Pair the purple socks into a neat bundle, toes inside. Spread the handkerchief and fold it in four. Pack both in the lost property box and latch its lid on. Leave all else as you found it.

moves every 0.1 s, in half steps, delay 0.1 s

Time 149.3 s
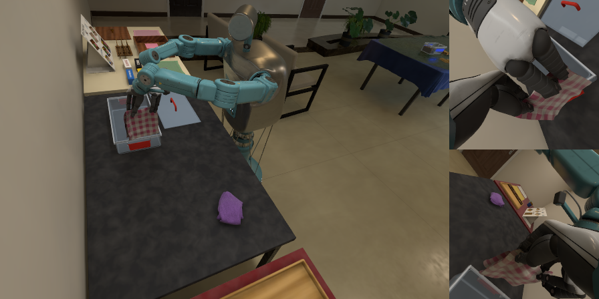C544 R431654468486595472541480411000t514536625i521550625m503552627e456619565 L411654458476592468562489422000t515463626i521449626m507449626e505611442

B514466496
L502500498 B511473497
B507481498
B504490499
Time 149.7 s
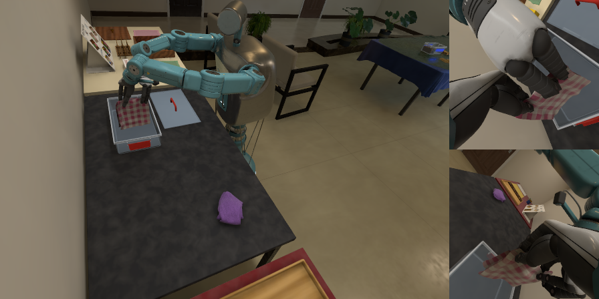C544 R422654479486595472540480411000t514536625i521550625m503552627e448619576 L401654469476592468561489422000t515463626i521449626m507449626e495611453

hold
hold
hold
hold
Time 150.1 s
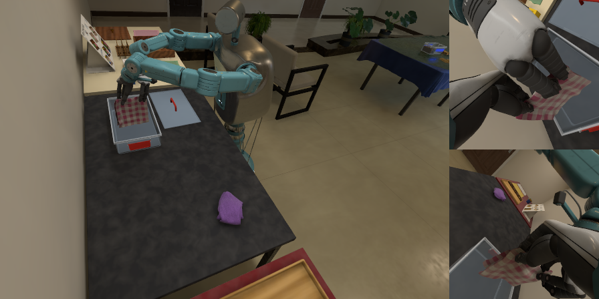C544 R421654480486595472540480411000t514536625i521550625m503552627e447619577 L401654470476592468561489421000t515463626i521449626m507449626e495611453

hold
hold
hold
hold
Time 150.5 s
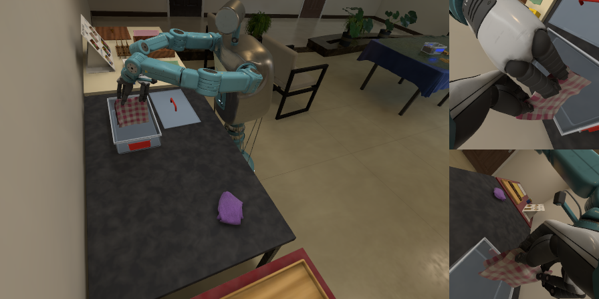C544 R421654480486595472540480411000t514536625i521550625m503552627e447619577 L401654470476592468561489421000t515463626i521449626m507449626e495611453

hold
hold
hold
hold
